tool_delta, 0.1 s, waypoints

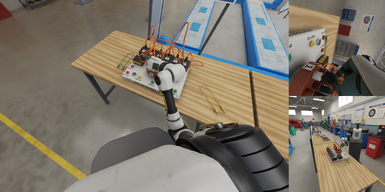R 72 422 494, 15 48 86, -98 -3 19, 0, tips 13 39 123, 16 59 126, 6 45 63, -10 42 56, -22 41 51. Base. Head -19 55. Camera 578, 2 86 51, 100 -2 0

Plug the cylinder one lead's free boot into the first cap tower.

R515497508502505497501t506529486i507466483m500500500r500500500l501499501 B499500500 E499500
